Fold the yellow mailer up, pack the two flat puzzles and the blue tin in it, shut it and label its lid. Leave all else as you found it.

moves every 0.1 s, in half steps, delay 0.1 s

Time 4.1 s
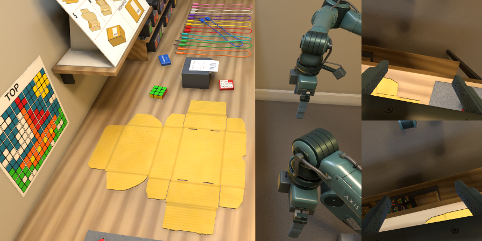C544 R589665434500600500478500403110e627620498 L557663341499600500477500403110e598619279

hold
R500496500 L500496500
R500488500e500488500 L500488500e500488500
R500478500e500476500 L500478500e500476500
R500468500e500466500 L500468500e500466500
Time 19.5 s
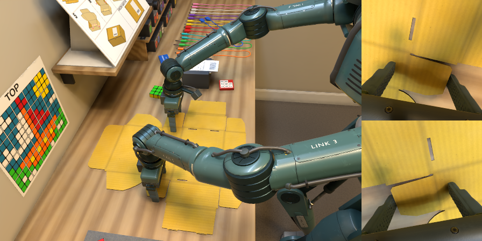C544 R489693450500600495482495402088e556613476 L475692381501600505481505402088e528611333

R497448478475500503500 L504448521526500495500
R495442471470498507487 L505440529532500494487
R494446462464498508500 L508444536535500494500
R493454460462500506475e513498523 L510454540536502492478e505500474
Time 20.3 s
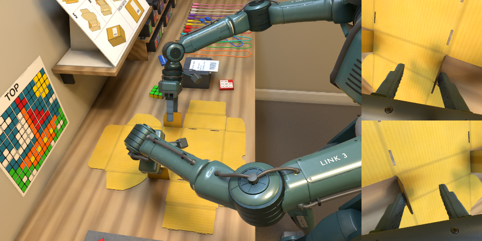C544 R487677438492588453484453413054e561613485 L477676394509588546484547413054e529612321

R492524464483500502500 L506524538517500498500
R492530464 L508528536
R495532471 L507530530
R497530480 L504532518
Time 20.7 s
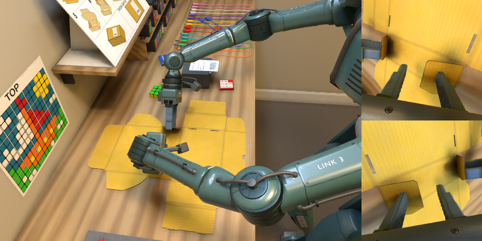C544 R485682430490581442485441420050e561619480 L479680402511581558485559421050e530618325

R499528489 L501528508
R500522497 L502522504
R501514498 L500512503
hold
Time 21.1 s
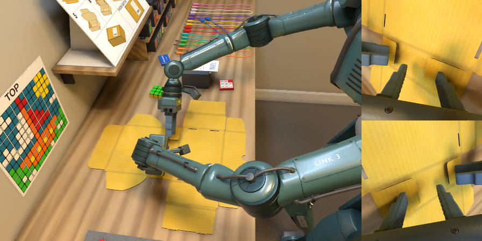C544 R485686427490581442485441420050e560621476 L479686404511581558484559421050e531620329

R501514498500500500500
hold
hold
R505468506501500498500 L502464491498500499500
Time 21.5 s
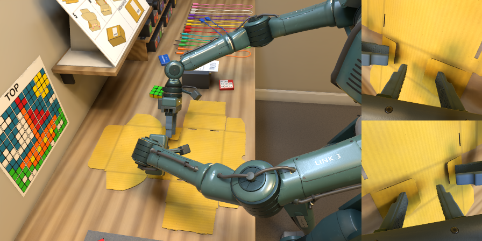C544 R485686427489581443485442420050e560621477 L479686404511581557484558420050e531620330

R515426517507500498500e511460554 L507422478493500500500
R537412528517500498500e518440572 L523412460482500504500
R563436536526500495537 L547436445472500507538
R584476539530500493500 L564476433468500506500e506448424
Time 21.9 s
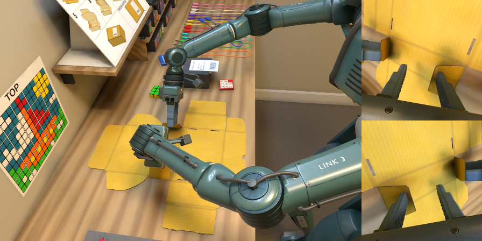C544 R489674431490585449485448416050e562613487 L482673400510585551484552416050e529613320

R598506540532500492500 L576508427468500506500
R604522535530500493500 L583524430469500504500
R602530528528500493500 L587530436472500504500
R601538519525500494500 L588536444475500503500
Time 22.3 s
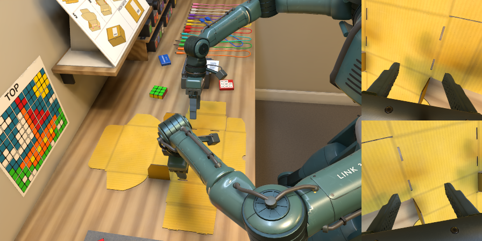C544 R509673439494595470483470406081e571606500 L498672385505595530482530406079e531604304

R601542512524500495500e526498522 L589540450475500503500e512496474
R600544508522500494500e521500516 L588544454478502503500e509500482
R592546508522500494500 L582546459480502503500
R564554506514500495500 L559554472486500502500
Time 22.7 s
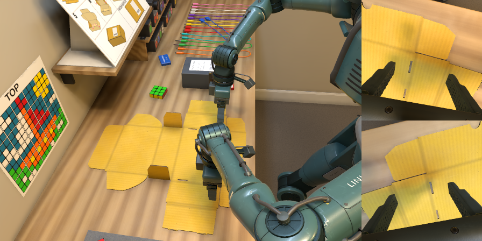C544 R532681442497599488482488402087e578606506 L518681373502599512481512403088e534604297

R530554503507500498500 L531556486492500501500
R512544501 L511544496
R503528500 L501526498
R500512500 L500512500
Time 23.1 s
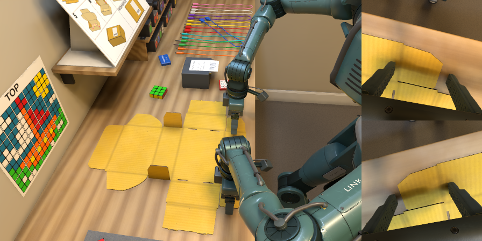C544 R541692443499600496481496402087e579611505 L526692369500600505481505402088e536609298

hold
R500512500
hold
hold
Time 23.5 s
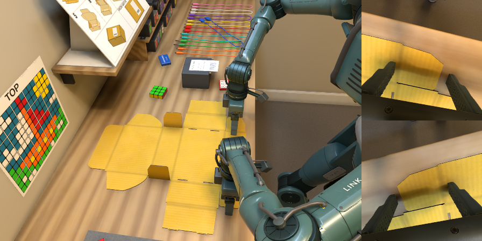C544 R541693443499600497481497402087e578611504 L526692369500600504481504402088e535609298

R499508492 L503506512
R499502484 L506504522
R499502479 L508502526
R497502480 L507500520
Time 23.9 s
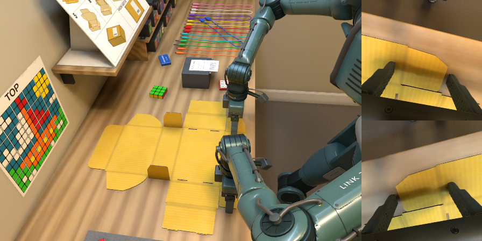C544 R541693441500600497481497402088e578611504 L527692371500600503481503402089e535610300

R497500488 L505500514
R499496492 L503496510
R499484492 L503484510
R497470490 L501470511
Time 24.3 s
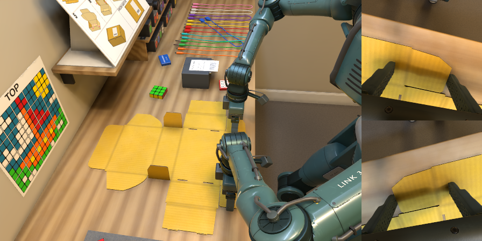C544 R541692440500600497481497402088e577612503 L527692372500600503481503402089e534610301

R496458482 L502458517e493478502
R496456479 L504456521e491476506
R498476496 L501476506
R501506516 L497506485
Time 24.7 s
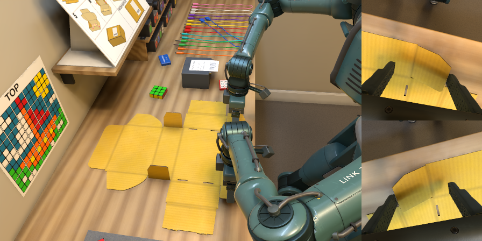C544 R541684438499600497481497402088e576609503 L528684374500600504481503402089e533606301

R503536520e514506508 L495536481
R503552510e504514498 L497552490
R498536496 L501538506
R497510485497500500500 L503508515503500500500
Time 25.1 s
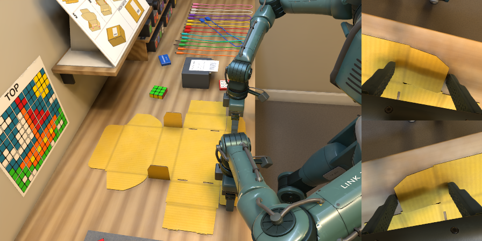C544 R541692441500600496481496402087e578610504 L527692372501600504481505402088e535609300

R497482485490498503500 L502482517508500499500
R497464485482498504500 L502466514517500498500
R495448476475500506500 L503448522526500495500
R495442471470500507487 L507442530533500493487
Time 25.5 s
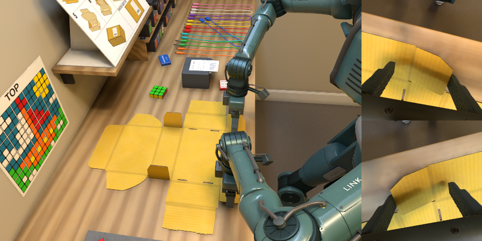C544 R541689440498599490482490402088e579610506 L527688373501600509482510402089e535608298

R494446462465500506500 L508446536536500492500
R492454461462500506476 L508454539536500492476
R493474460462500506500 L507472540538500494500
R494494462464500508481 L508492539538500494481
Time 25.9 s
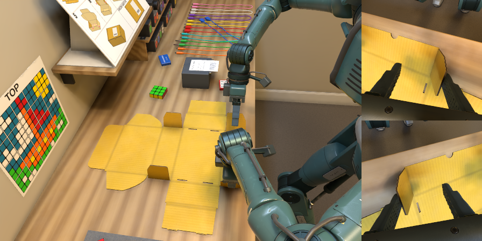C544 R539677432494594466483465408069e586608510 L529677380507594534483535408069e539607291

R492508464468500506500 L506508535532500494500e513518490
R493518467474500505500 L504516534526500495500
R494526465485500503500e491520488 L505524536515500497500
R492528464 L508530536506500499500
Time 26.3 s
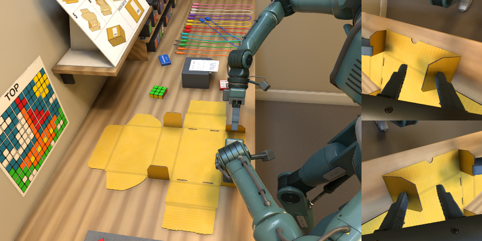C544 R538679423490582444485443420050e589613511 L530678389511582557485558420050e542611288

R493530472 L507532528
R496530482 L504530518
R500528490 L503526510
R501522496 L501522506
